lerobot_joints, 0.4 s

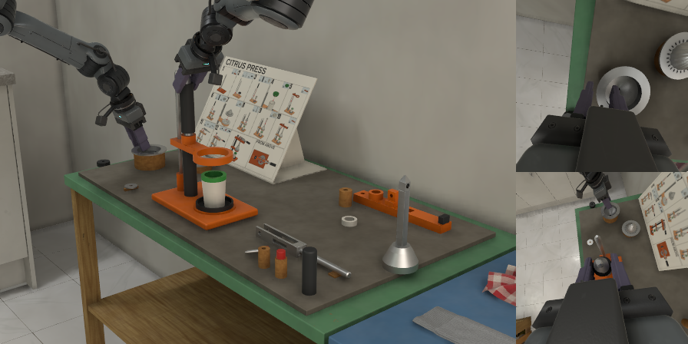R joints 59 30 -88 107 -43 -12 59, 379 75 1082, 0 68 -74, 100 0 0, 33. L joints 3 45 -27 75 -33 -30 63, 435 429 838, 34 0 -94, 0 -100 0, 32. Torso joints 642. Base. Camera -523 -1416 1467, 56 76 -33, 80 -60 -1
{"right_j1.pos": 58.8, "right_j2.pos": 30.4, "right_j3.pos": -87.7, "right_j4.pos": 106.8, "right_j5.pos": -42.5, "right_j6.pos": -11.9, "right_j7.pos": 58.5, "right_grip.pos": 35, "left_j1.pos": 2.9, "left_j2.pos": 45.1, "left_j3.pos": -27.2, "left_j4.pos": 75.0, "left_j5.pos": -32.7, "left_j6.pos": -30.5, "left_j7.pos": 62.7, "left_grip.pos": 35, "t1.pos": 642.5, "forward.pos": 0.0, "left.pos": 0.0, "turn_left.pos": 0.0}

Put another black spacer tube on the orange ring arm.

{"right_j1.pos": 58.2, "right_j2.pos": 30.4, "right_j3.pos": -87.9, "right_j4.pos": 106.0, "right_j5.pos": -41.9, "right_j6.pos": -11.8, "right_j7.pos": 57.5, "right_grip.pos": 0, "left_j1.pos": 3.1, "left_j2.pos": 44.9, "left_j3.pos": -27.3, "left_j4.pos": 74.7, "left_j5.pos": -32.6, "left_j6.pos": -30.4, "left_j7.pos": 62.5, "left_grip.pos": 35, "t1.pos": 642.4, "forward.pos": 0.0, "left.pos": 0.0, "turn_left.pos": 0.0}
